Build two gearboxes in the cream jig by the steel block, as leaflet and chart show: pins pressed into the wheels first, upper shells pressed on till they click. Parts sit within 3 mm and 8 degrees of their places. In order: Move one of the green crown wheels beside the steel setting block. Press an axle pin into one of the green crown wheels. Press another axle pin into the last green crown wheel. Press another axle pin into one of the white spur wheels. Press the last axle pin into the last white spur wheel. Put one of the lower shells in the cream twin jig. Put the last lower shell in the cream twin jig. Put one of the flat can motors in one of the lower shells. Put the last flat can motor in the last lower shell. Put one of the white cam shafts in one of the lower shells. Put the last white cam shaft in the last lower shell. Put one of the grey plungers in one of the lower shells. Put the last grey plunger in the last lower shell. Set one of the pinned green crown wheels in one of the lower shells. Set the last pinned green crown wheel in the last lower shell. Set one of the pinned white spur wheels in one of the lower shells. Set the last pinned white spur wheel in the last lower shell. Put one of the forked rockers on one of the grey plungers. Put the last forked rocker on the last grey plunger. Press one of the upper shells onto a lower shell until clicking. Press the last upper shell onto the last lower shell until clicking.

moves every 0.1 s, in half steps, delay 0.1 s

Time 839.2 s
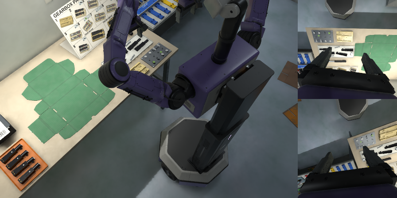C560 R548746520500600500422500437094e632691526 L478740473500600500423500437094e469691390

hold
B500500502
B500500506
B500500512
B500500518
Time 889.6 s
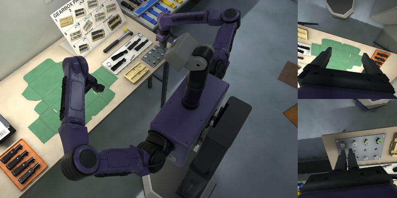C560 R519804518500600500442500419011e596725496 L435740391500600500443500418094e449691308

R340500435498400500500e342454512
R333504431498396502500e338478506
R331506430498394502500e339496496
R331508430498392502500e345510486
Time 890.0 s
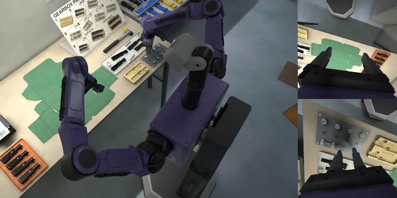C560 R497803510501600500487501401032e573716498 L435740391500600500443500418094e449691308

R333510431500394502500e349526479
R343512434500394502500
R358512439500400504500
R385514453498416504500
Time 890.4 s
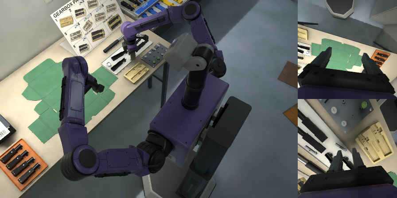C560 R472804500501600500541500409032e549718495 L435740391500600500443500418094e449691308

R414514464500438502500
R446510478500462502500
hold
hold
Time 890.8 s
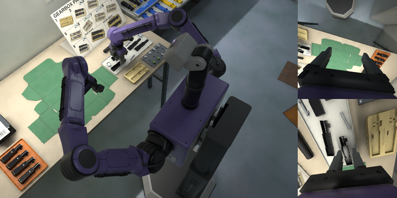C560 R456806493501600500573499431032e535723490 L435740391500600500443500418094e449691308

hold
hold
hold
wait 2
R500500502
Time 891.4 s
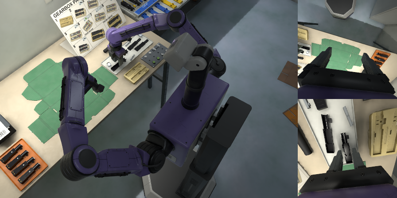C560 R455807493500600500575500434032e534724490 L435740391500600500443500418094e449691308

hold
R500500502
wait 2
R498510500
R494520497
R494522497
R496518498
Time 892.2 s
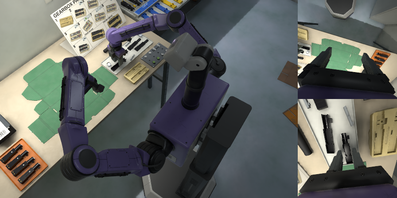C560 R455808493500600500575500434032e533724490 L435740391500600500443500418094e449691308

R498512498
R500510498
hold
R500504500
